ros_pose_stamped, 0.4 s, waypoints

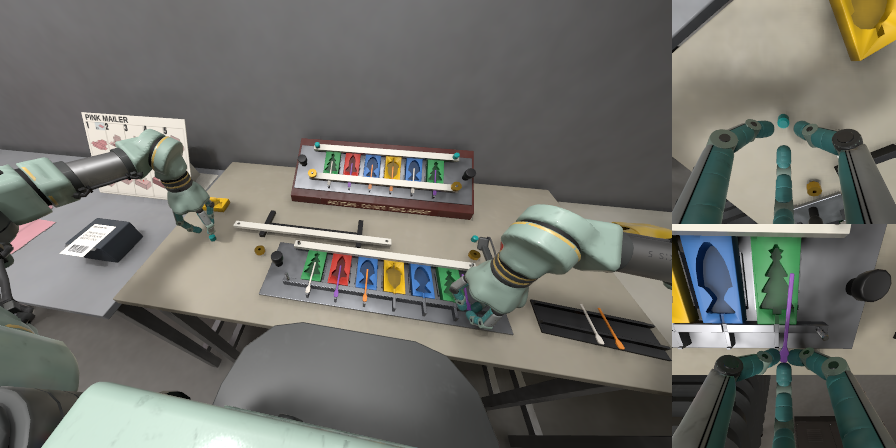R 342 -236 68, 0 -1 -100, -49 -87 1, 7, tips 0 -13 146, 10 7 146, -8 5 144. L 480 461 56, 0 0 -100, 100 0 0, 27, tips 0 21 147, 19 -11 147, -18 -11 146. Base. Camera 105 15 540, 68 11 -73, 16 -99 0
right_pose: {position: {x: 0.3419, y: -0.2359, z: 0.0682}, orientation: {x: 0.968, y: -0.252, z: 0.002, w: 0.004}}
right_gripper: {position: 0.0071}
right_thumb: {thumb_x: 0.0000, thumb_y: -0.0131, thumb_z: 0.1458}
right_index: {index_x: 0.0101, index_y: 0.0071, index_z: 0.1462}
right_middle: {middle_x: -0.0080, middle_y: 0.0047, middle_z: 0.1445}
left_pose: {position: {x: 0.4801, y: 0.4613, z: 0.0563}, orientation: {x: -0.708, y: -0.707, z: 0.001, w: 0.001}}
left_gripper: {position: 0.0266}
left_thumb: {thumb_x: 0.0000, thumb_y: 0.0215, thumb_z: 0.1469}
left_index: {index_x: 0.0186, index_y: -0.0108, index_z: 0.1467}
left_middle: {middle_x: -0.0181, middle_y: -0.0107, middle_z: 0.1465}
base: {forward: 0.0000, left: 0.0000, turn_left: 0.000}

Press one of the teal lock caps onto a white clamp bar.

right_pose: {position: {x: 0.3418, y: -0.2237, z: 0.0624}, orientation: {x: 0.968, y: -0.249, z: 0.000, w: -0.001}}
right_gripper: {position: 0.0000}
right_thumb: {thumb_x: 0.0000, thumb_y: -0.0103, thumb_z: 0.1448}
right_index: {index_x: 0.0071, index_y: 0.0011, index_z: 0.1442}
right_middle: {middle_x: -0.0077, middle_y: 0.0045, middle_z: 0.1443}
left_pose: {position: {x: 0.4795, y: 0.4607, z: 0.0569}, orientation: {x: -0.708, y: -0.707, z: 0.000, w: 0.000}}
left_gripper: {position: 0.0269}
left_thumb: {thumb_x: 0.0000, thumb_y: 0.0214, thumb_z: 0.1471}
left_index: {index_x: 0.0187, index_y: -0.0107, index_z: 0.1471}
left_middle: {middle_x: -0.0184, middle_y: -0.0109, middle_z: 0.1467}
